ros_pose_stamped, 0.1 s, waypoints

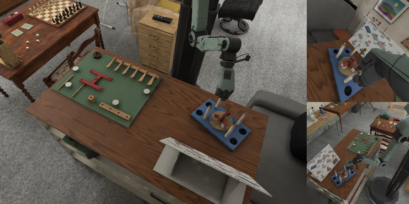R 519 308 1031, 1 0 -100, 97 26 1, 2, tips 20 41 148, 21 71 151, 8 54 76, -13 52 67. Base. Camera 1226 194 1851, -53 -20 -82, -38 92 2
pose: {position: {x: 0.5193, y: 0.3080, z: 1.0314}, orientation: {x: 0.609, y: 0.793, z: 0.004, w: 0.003}}
gripper: {position: 0.0024}
thumb: {thumb_x: 0.0197, thumb_y: 0.0410, thumb_z: 0.1484}
index: {index_x: 0.0212, index_y: 0.0712, index_z: 0.1506}
middle: {middle_x: 0.0084, middle_y: 0.0538, middle_z: 0.0762}
ring: {ring_x: -0.0135, ring_y: 0.0521, ring_z: 0.0673}
base: {forward: 0.0000, left: 0.0000, turn_left: 0.000}

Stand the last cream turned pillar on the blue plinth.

pose: {position: {x: 0.5178, y: 0.3074, z: 1.0302}, orientation: {x: 0.609, y: 0.793, z: 0.016, w: 0.009}}
gripper: {position: 0.0002}
thumb: {thumb_x: 0.0203, thumb_y: 0.0484, thumb_z: 0.1462}
index: {index_x: 0.0221, index_y: 0.0635, index_z: 0.1482}
middle: {middle_x: 0.0084, middle_y: 0.0533, middle_z: 0.0763}
ring: {ring_x: -0.0134, ring_y: 0.0522, ring_z: 0.0673}
base: {forward: 0.0002, left: 0.0000, turn_left: 0.000}
